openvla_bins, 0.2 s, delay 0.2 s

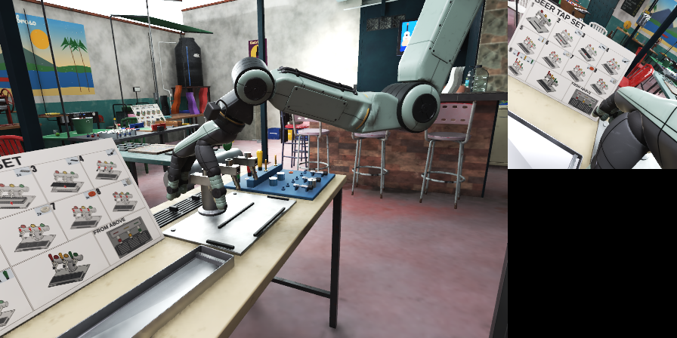R -123 58 616, -3 99 16, -84 -11 53, 115, tips 19 -14 147, 27 121 150, 5 127 149, -16 127 145. Base. Camera 1149, -4 -97 -25

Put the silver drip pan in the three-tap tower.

117 156 108 126 128 129 255 128 128 128 128 128 128 128 128 128 128 128 128 128 128 128
